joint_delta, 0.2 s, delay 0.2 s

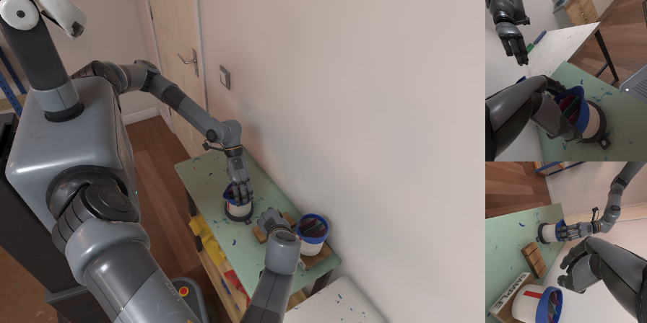R joints 43 80 -83 114 -26 15 30, 479 -126 193, 60 23 -76, -31 95 5, 12, tips 17 32 123, 25 61 124, 6 61 125, -13 40 67. L joints 30 63 -60 119 79 -45 -44, 425 115 112, 7 0 -100, 3 100 0, 86, tips 17 0 125, 29 -102 125, 6 -104 124, -17 -97 122. Torso joints 815. Camera 210 -550 951, 24 67 -70, 95 -32 1

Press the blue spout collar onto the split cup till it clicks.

R501499500499500501501499t500499500i500501500m500500500r500500500 L499494497494498502497485t503460497i500519503m500516501r498503500
